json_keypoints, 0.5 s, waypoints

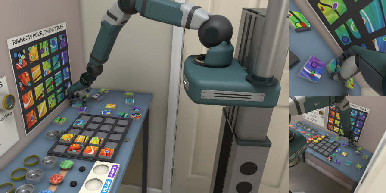R 655 -241 19, -2 -22 -97, 100 -10 0, 26, tips 15 18 124, 16 75 125, 7 44 67. Base. Camera 227 899 593, 7 -91 -41, -100 -9 2
{"arm": {"points": [657.2, -214.1, 135.5, 631.7, -238.5, 18.6, 677.4, -243.1, 18.6], "thumb": [14.8, 18.2, 124.4], "index": [15.7, 74.5, 125.1], "middle": [6.7, 43.7, 66.8]}, "base": [0.0, 0.0, 0.000]}

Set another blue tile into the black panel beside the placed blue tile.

{"arm": {"points": [632.1, -258.6, 136.5, 634.6, -232.1, 18.5, 658.5, -250.9, 18.7], "thumb": [15.8, 29.3, 122.4], "index": [16.4, 65.2, 124.1], "middle": [6.7, 44.2, 63.6]}, "base": [0.2, 0.0, 0.000]}
